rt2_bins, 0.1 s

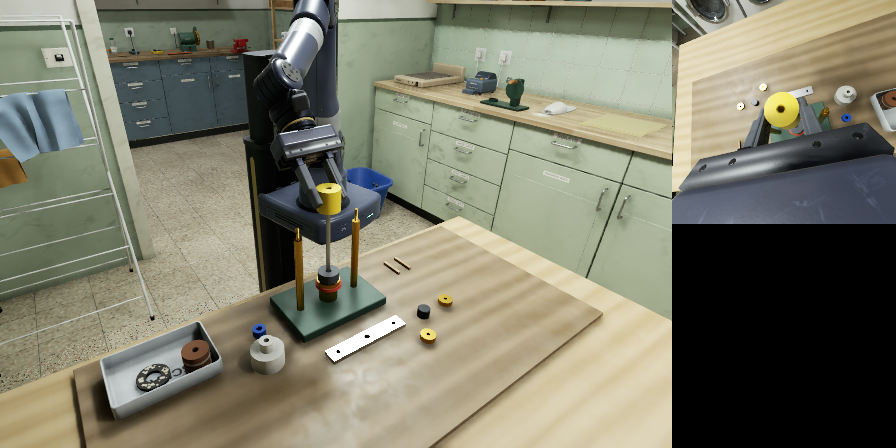R 415 -349 1067, 69 -15 -71, -21 -98 0, 39. Base. Camera 849 -804 1360, -59 65 -48, 73 68 1

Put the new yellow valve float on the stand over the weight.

0 127 128 125 128 128 128 173 128 128 128
